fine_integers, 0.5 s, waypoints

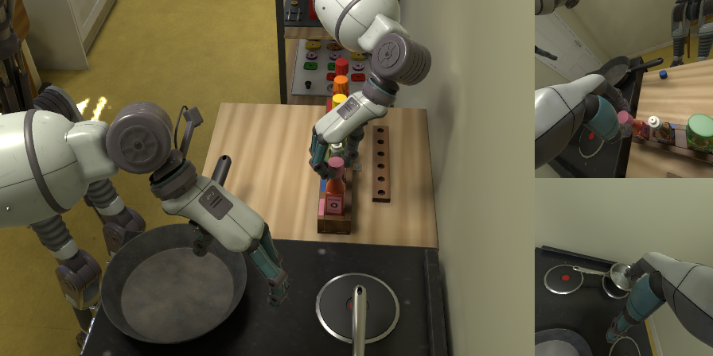R 805 -244 325, 0 0 -100, 100 0 0, 119, tips 21 -14 152, 30 130 154, 6 130 155. L 750 153 179, 0 -1 -100, 49 87 -1, 22, tips 21 -36 153, 34 -79 155, 9 -78 153. Base. Camera 1191 -673 1084, -42 56 -71, 83 55 -5
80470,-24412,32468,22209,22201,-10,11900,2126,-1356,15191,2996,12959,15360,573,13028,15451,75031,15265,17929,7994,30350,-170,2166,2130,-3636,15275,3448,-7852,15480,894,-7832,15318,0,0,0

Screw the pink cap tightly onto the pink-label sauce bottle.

80502,-24462,32447,22213,22211,15,11900,2125,-1353,15192,2996,12954,15362,572,13023,15453,75021,15064,17690,17622,26167,-55,621,2228,-5911,14494,3124,-6397,14993,876,-7081,15080,8,-2,0
